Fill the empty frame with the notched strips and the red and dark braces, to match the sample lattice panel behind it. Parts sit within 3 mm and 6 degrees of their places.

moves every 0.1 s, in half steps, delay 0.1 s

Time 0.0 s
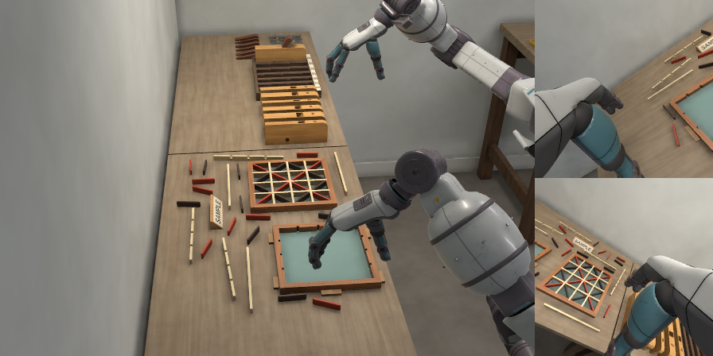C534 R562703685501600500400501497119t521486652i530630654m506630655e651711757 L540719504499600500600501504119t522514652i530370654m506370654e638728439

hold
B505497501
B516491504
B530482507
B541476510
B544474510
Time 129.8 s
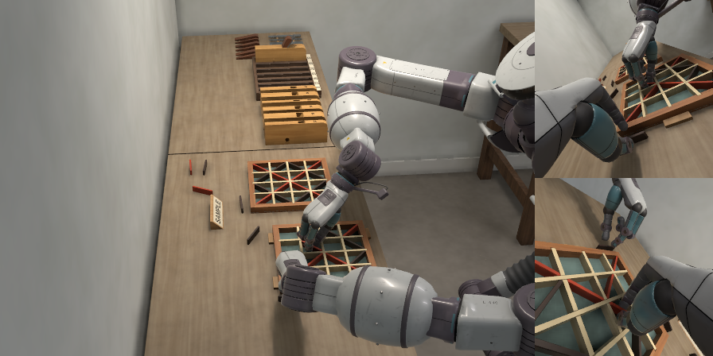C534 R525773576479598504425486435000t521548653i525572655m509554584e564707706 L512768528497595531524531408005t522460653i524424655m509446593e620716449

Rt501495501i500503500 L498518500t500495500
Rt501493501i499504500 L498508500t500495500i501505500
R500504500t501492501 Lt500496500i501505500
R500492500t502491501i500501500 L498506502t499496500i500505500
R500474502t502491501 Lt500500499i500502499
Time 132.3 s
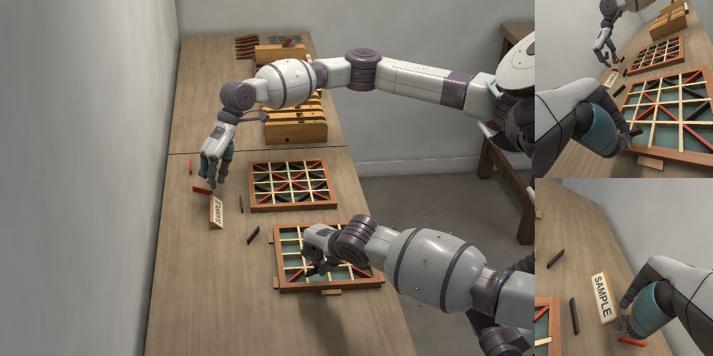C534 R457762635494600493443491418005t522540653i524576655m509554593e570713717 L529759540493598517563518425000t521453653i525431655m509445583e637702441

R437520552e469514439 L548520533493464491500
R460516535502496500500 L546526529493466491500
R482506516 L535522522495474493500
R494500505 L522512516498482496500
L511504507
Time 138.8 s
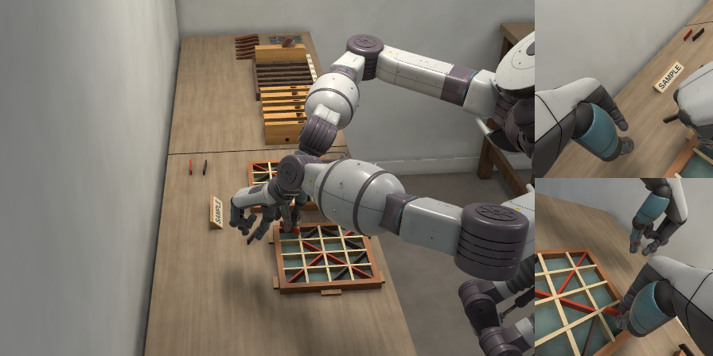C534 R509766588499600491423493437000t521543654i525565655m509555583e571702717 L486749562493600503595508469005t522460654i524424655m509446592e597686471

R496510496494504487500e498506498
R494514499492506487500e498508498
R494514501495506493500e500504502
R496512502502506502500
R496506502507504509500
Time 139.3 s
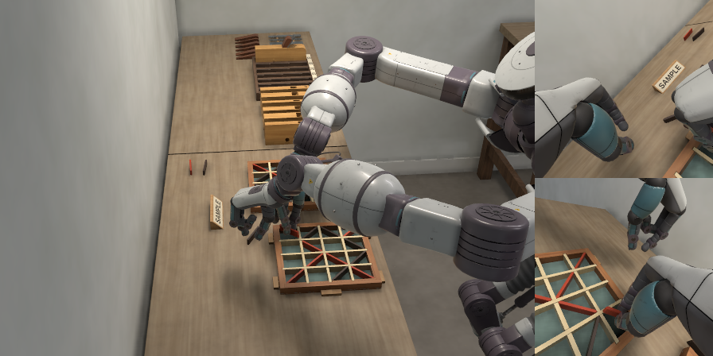C534 R509769588506599487420497440000t521543654i525565655m509555583e570704717 L486749562493600503595507469005t522460654i524424655m509446592e597686471

R500502500509498509500
R502502500507492507500
R504504502505488507500
R504504502505488506500
R504508500504496504500
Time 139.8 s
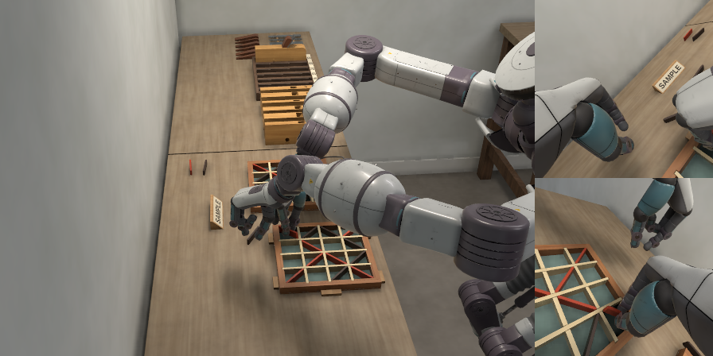C534 R508770588500600492422495437000t521543654i525565655m509555583e570703716 L486749562493600503595508469005t522460654i524424655m509446592e597686471

R502510496502504502500
R502510496500506502500
hold
hold
hold
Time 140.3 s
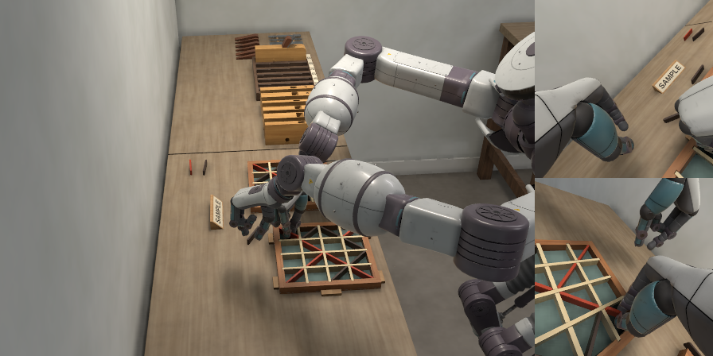C534 R509772588498600494422494437000t521543654i525565655m509555583e569703716 L486749562493600503595507469005t522460654i524424655m509446592e597686471

R500504500
R500508500t502506499i500501500
R500510500t501502499i500501500
R500506500t500499500
R500504500
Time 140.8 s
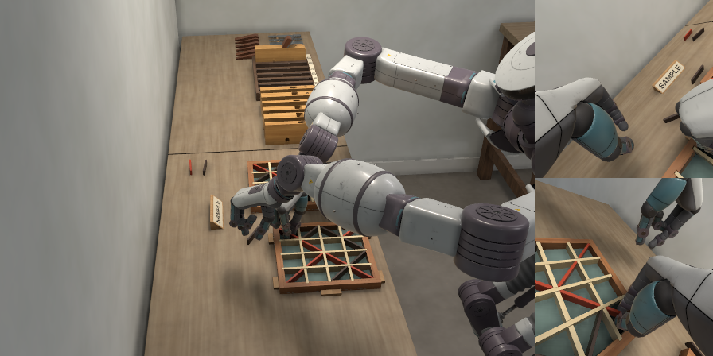C534 R509773588498600494422494437000t521542654i525565655m509555583e569704715 L486749562493600503595508469005t522460654i524424655m509446592e597686471

Ri499502501
Rt500500499i499503501
Rt500498499i499505501
Rt500494500i499509501m500500503
R500498500t500493500i498512500m500500506
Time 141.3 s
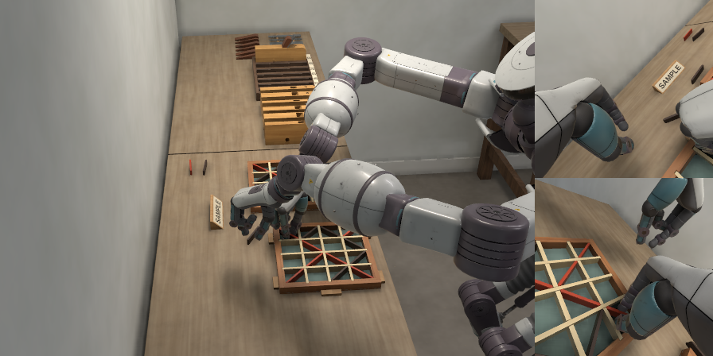C534 R509773588498600494422494437000t521540653i525567656m509555583e569704715 L486749562493600503595508469005t522460654i524424655m509446592e597686471

R500484500t500495501i498513501m500500507
R500470500m500500506e502478498
R497454506500502500500t501496501i500504499e504470500
R490446515500504500500m500500502e509466507
R472452537500508500500t501501500i501498499
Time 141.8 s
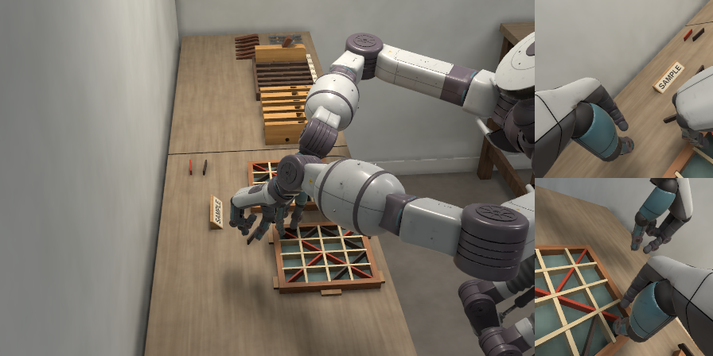C534 R508767589498600494422495438011t521535654i523578656m509554592e570701716 L486749562493600503595508469005t522460654i524424655m509446592e597686471

R452456558500512500500t500503500i500499500m500500501
R439478580500518500500t500504499
R430490589500520502500t500504500e520502534
R428500591500520502500t500503500e520502530 L500500500
R428500591500520502500t500502500e517502526
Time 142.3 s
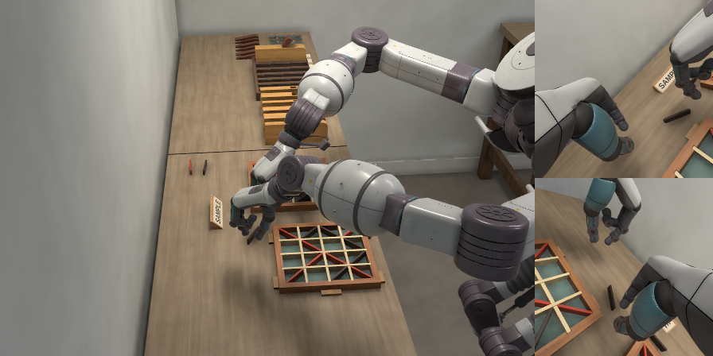C534 R495760606496600495414494449007t522538654i524576655m509554593e574698722 L486749562493600503595508469005t522460654i524424655m509446592e597686471

R430500591500520500500e515504522
R430500591502520502500e516504520
R428500591502518502500e512504517
R428500591500520502500e507506511
R428500591500520502500e507508511
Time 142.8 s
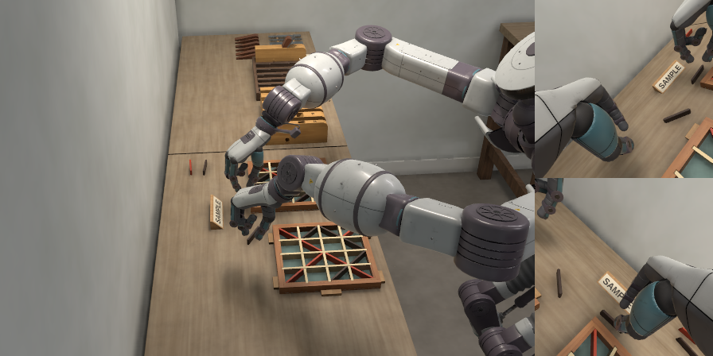C534 R476760629495600496407494463005t522540653i524576655m509554593e578699728 L486749562493600503595508469005t522460654i524424655m509446592e597686471

R430500589500520502500e505506507
R430500591502520502500e500502500
R428498591502520502500e498506498
R428500591500520502500e495504494
R430510591500520502500
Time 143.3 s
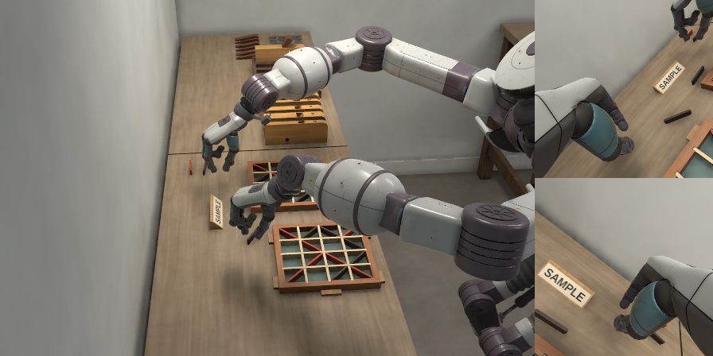C534 R458759652494600497402493480005t522540653i524576655m509554593e579700729 L486749562493600503595508469005t522460654i524424655m509446592e598685471

R426506589500520504500
R430516589502520502500
R431524586502518502500e483514478
R435526580502518502500e476514471
R449520560502514504500e481512476
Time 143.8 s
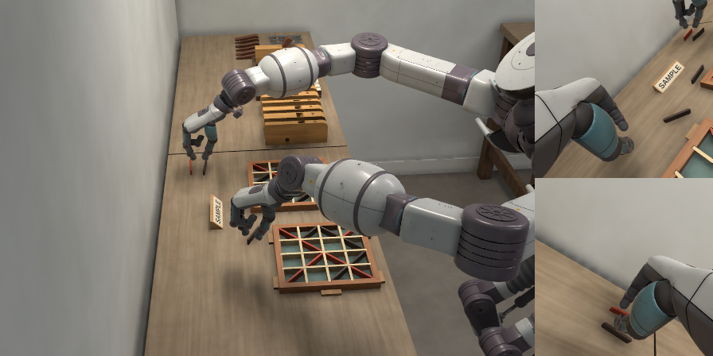C534 R441763675493600498400493497005t522540653i524576655m509554593e575704725 L486749562493600503595508469005t522460654i524424655m509446592e597686471

R466514540502510502500e490510483
R486508518
R494500505
R500500500500500502500
hold
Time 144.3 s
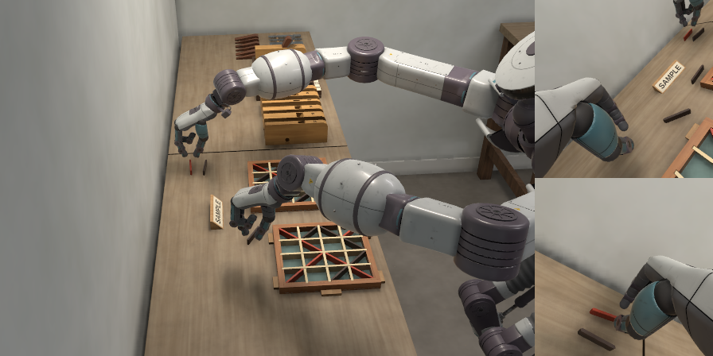C534 R434766682493600499400493503005t522540653i524576655m509554593e572706721 L486749562493600503595508469005t522460654i524424655m509446592e597686471

hold
L500516520
L499532544
L500544568e466508536
L497542579e461506545
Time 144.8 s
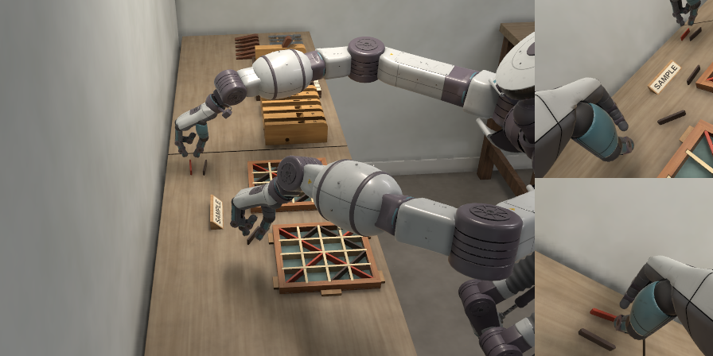C534 R435765682492600499400492503005t522540653i524576655m509554593e573706722 L486753567493600503595507469005t522460654i524424655m509446592e595687473

L499542583e458506551
L499542581e458508553
L501542576e461514549
L500542566t500497500i500502500e465514546
L499542544t500494500i500505500
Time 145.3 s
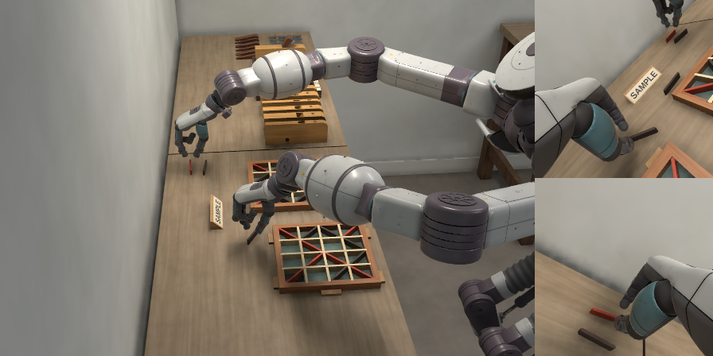C534 R434766682492600499400492503005t522540653i524576655m509554593e573706722 L486764587493600503595507469004t522460654i524424655m509446592e585689486

L500546518
L500534502t500494500i501505500
L502522498t500495500i501505500
L502510500t499499499i500503500
L500504500500498500500t500496498i500504498m500500499
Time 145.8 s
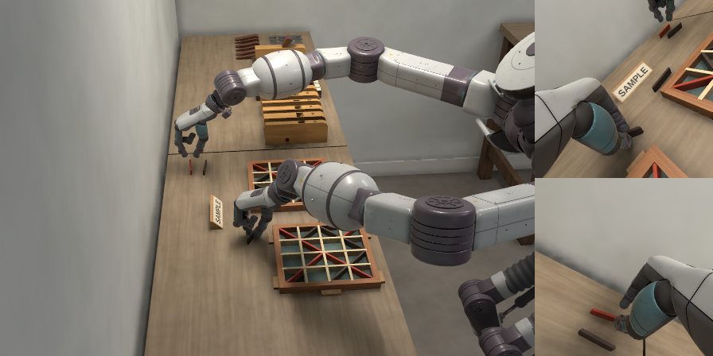C534 R434766682492600499400492502005t522540653i524576655m509554593e573706722 L486772591493600503595507469000t522453654i525430656m509446592e581693490

Lt501495498i501505498m500500496
Lt501494498i501505498
Lt501494499m500500496
Lm500500496
Lm500500496
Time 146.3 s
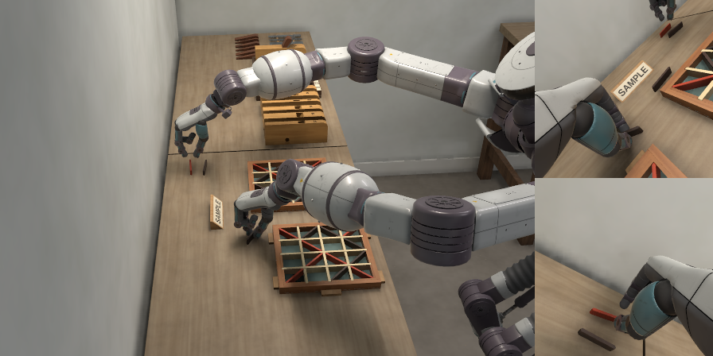C534 R434766682492600499400492503005t522540653i524576655m509554593e573706722 L486772591493600503595507470000t521453653i525431655m509446588e581694490

L500498500
L500484500
L502468500m500500498
L513450492502504500500e518472482
L530446480502508500500e530472464
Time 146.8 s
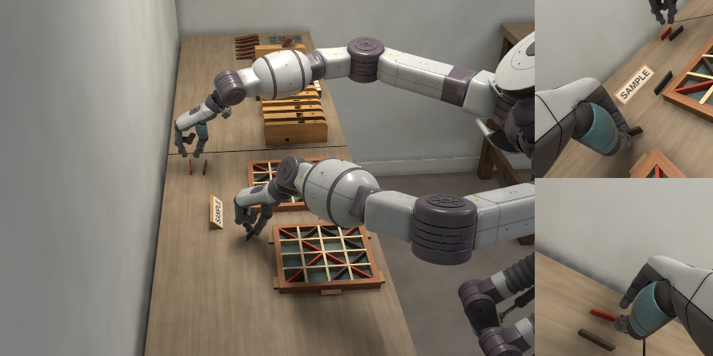C534 R434766682492600499400492502005t522540653i524576655m509554593e573706722 L486768591493600503595507470000t521452653i525430655m509446584e581693489

L554452460504516500500e549476438
L578468445504522498500
L589494435506526497500
L589518437506524495500
L569526452504520496500e557520435
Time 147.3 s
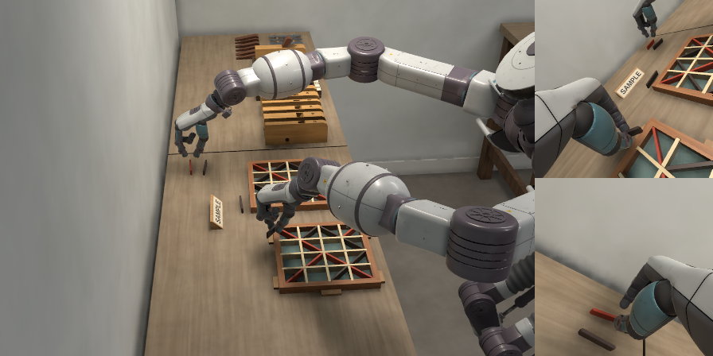C534 R435766682492600499400492502005t522540653i524576655m509554593e573706722 L503760580494600507589509455000t521452653i525430655m509446583e594689473

L545518469504514496500e538508461
L521510488e518504482
hold
hold
L500500500
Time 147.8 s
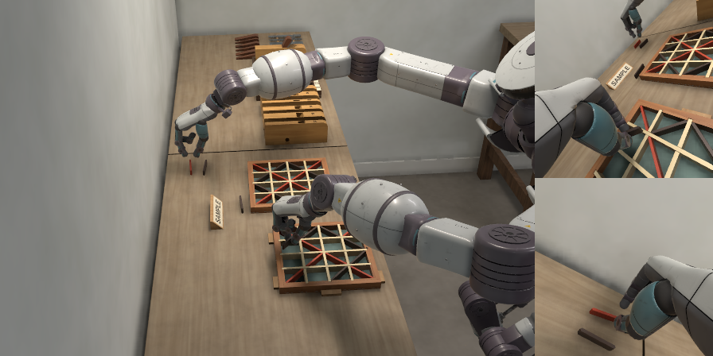C534 R434766682492600499400492503005t522540653i524576655m509554593e573706722 L511764574497599510585508448000t521452653i525430655m509446583e603692464

hold
hold
L502508500504500500500
L502516502506502499500
L502520498508504497500
L498514496506504497500
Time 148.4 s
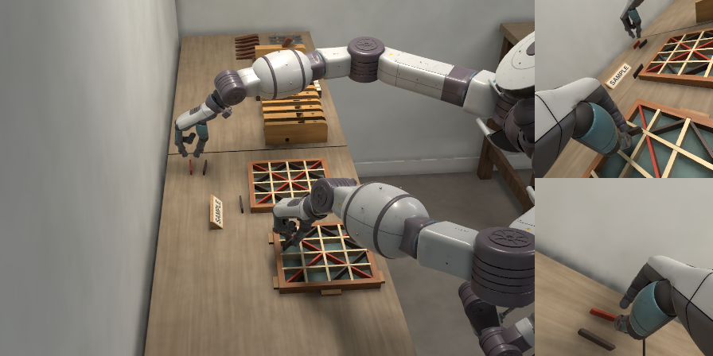C534 R434766682492600499400492503005t522540653i524576655m509554593e573706722 L512766575497599512585509448000t521452653i525430655m509446583e603694463

L497510494500504502500
L498506496493504507500
L500504498491498507500
L500502502491492507500
L498504504493488505500
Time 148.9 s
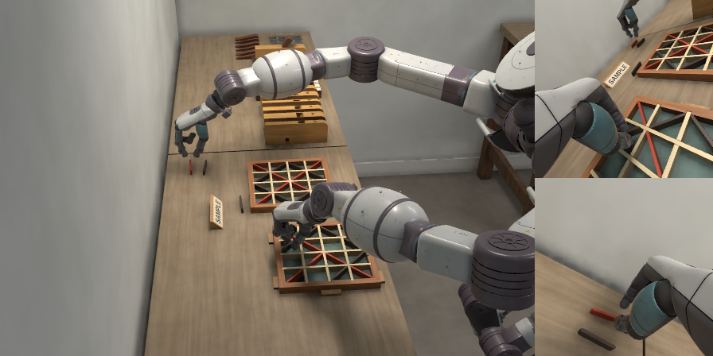C534 R435766682492600499400492503005t522540653i524576655m509554593e573706722 L511768574495599510584510447000t522452653i525430655m509446583e603695463

L498506504494488505500t502495499e491488511
L500508504496496504500
L504510504496506504500
hold
hold
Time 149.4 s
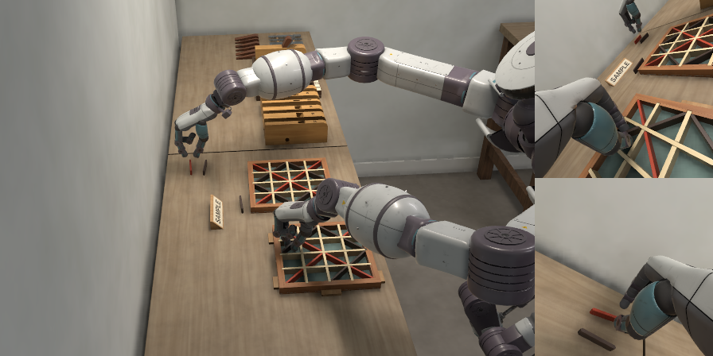C534 R434766682492600499400492502005t522540653i524576655m509554593e573706722 L511769574491599505585511449000t522453654i525430655m509446583e602694464

hold
hold
R499512488500498500500 L500506500
R497524478t500502500i500498500 L500510500t501496499i500504499
R497536476500498500500t500505500i501495500 L500512500t500499500i500501500
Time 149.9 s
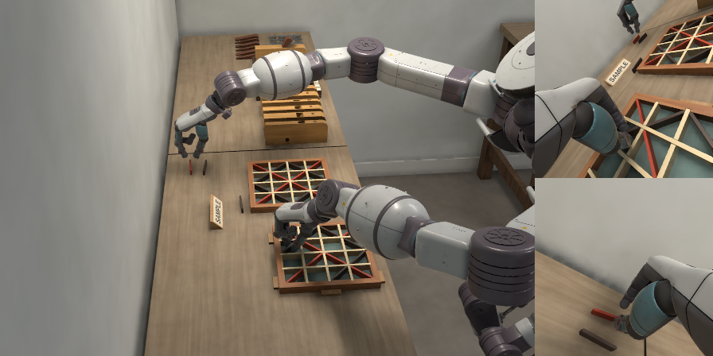C534 R434767681492600499400492502005t522540653i524576655m509554593e573706721 L512770574491599505585511448000t522453654i525430655m509446583e602694464

R498536482500498500500i501494500 L500508500t500501500i500499500
R501530490t500505500i501494500
R500520496t499505500i500494500 L500504500t500502500
Rt499505500i500494500 Li500499500
R500504500t500502499i500497499 Lt501504500i500497499
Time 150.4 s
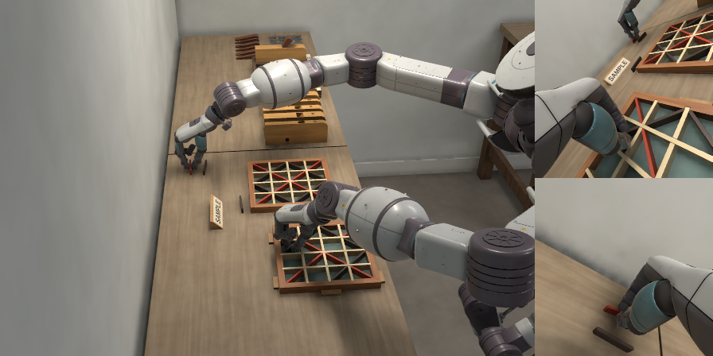C534 R434774678492600499400492501000t521546654i524569656m509554593e571710720 L511771574491599505585511448000t521453654i524429655m509446583e602695464

Rt501504498i501495498m500500497 Lt500509500i499494499m500500503
Rm500499496 L502500500t500510500m500502504
Rt501508498i501493498 L502484500t500511500i499497500m500502505
Rm500500496 L502464498i500500501m500501504
L503444494t501508501
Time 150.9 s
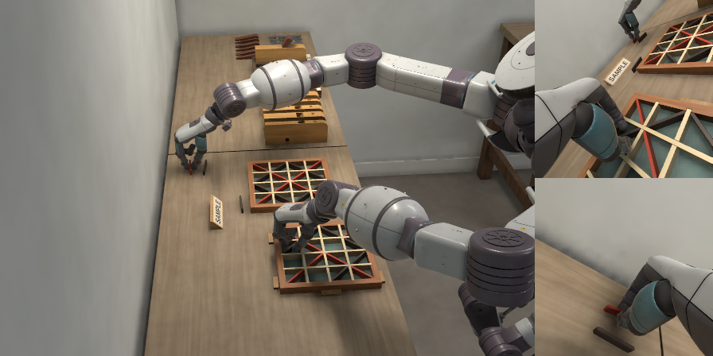C534 R434774678492600499400492501000t521547653i524568655m509553589e571710720 L511769574491599505585511448004t521460652i524423654m509448588e602694464

R500498500m500500496 L507434487t501504501m500500503e521470490
R500484500e500488500 L512430464500502498500t500497501m500499503e536468478
R502466498t501506499m500501497e500478498 L519430441t500495500e554472466
R511448489500502500500e507470505 L525430421500500496500e567482454
R527444475500506500500e510468513 L530434412m499499501e571492452
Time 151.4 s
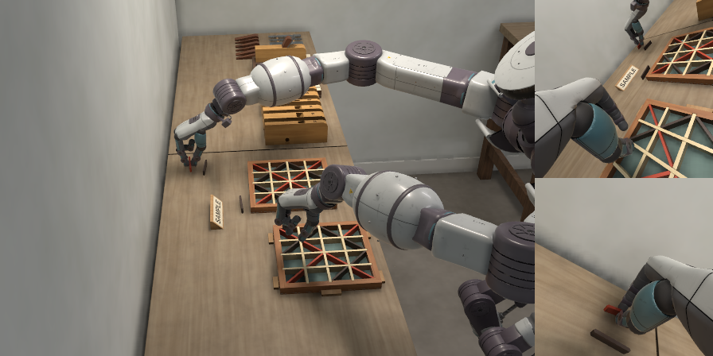C534 R434770678492600499400492501000t521547654i524569656m509555584e571708720 L514753566491600505585510448006t522461653i524424655m509447592e610688460

R547446454500510500500e516462520 L532452410498500496500e571498454
R565454436500516500500 L532472410498500496500m500499501
R576476425500518498500 L530490410497500494500
R581492420498520498500e509476511 L528496408497500494500
R581502418498520498500e506478503 L528500408
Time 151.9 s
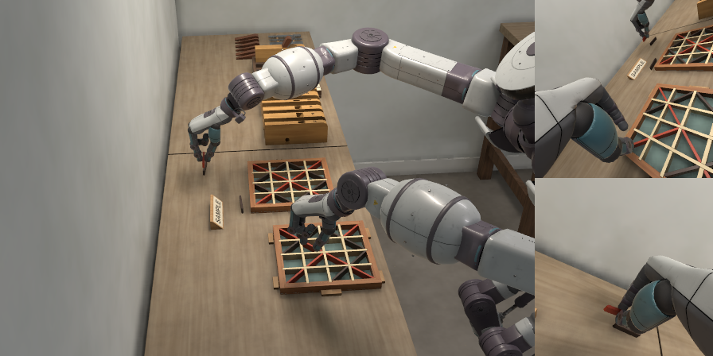C534 R449759664491600499401492513000t521547654i524569656m509555583e575700724 L523744543494600504585507448005t522460653i524424655m509446593e628689448

R581502418500520498500 L530500410498500496500
R583502418500520498500 L532500412498500496500e561542469
R583502416500520496500e490482479 L530500410498500496500
R583504416500520496500e487482475 L530502410498500496500
R581500416500520498500e482480466 L528498410498500496500
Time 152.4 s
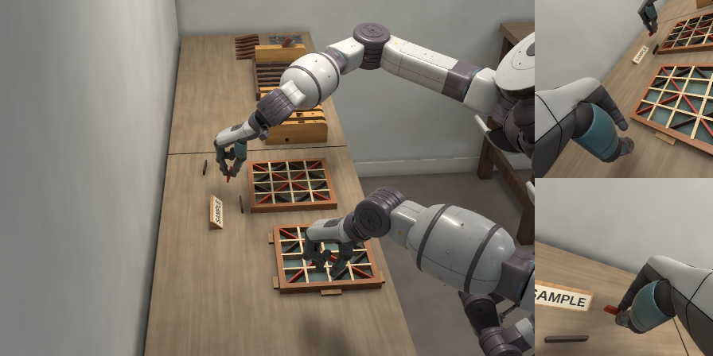C534 R469760643492600499405492530000t521547654i524569656m509555583e576696724 L530744520497600502585504448005t522460653i524424655m509445593e645698439

R583502418500520498500e480484462 L530500414497500494500
R583504418500520496500e477484456 L527502420
R581500416500520498500e474484451 L519498439
R583502416500520498500e471488443 L514502460498500498500
R583502416500520498500e471488439 L506502481
